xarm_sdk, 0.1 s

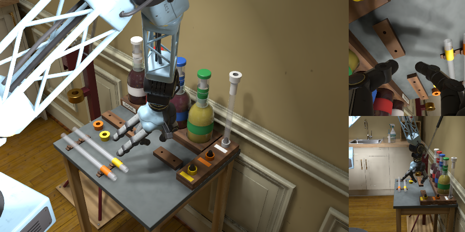R 638 -74 115, 14 18 -97, -76 65 0, 31, tips 0 -28 176, 30 124 157, 0 26 178, -30 124 157. Camera -108 -548 935, 68 37 -63, 49 -87 1
arm.set_servo_cartesian([638.2, -74.0, 114.7, 179.8, 13.1, -130.4])
arm.set_gripper_position(174)
arm.move_thumb(0.0, -28.4, 176.0)
arm.move_index(30.3, 124.5, 157.2)
arm.move_middle(0.0, 26.1, 177.9)
arm.move_ring(-30.3, 124.3, 157.2)

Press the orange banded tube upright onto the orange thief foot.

arm.set_servo_cartesian([611.3, -21.1, 106.8, 179.4, 18.3, -123.0])
arm.set_gripper_position(175)
arm.move_thumb(0.0, -28.6, 175.9)
arm.move_index(30.3, 124.4, 157.7)
arm.move_middle(0.0, 26.2, 177.9)
arm.move_ring(-30.3, 124.0, 158.0)
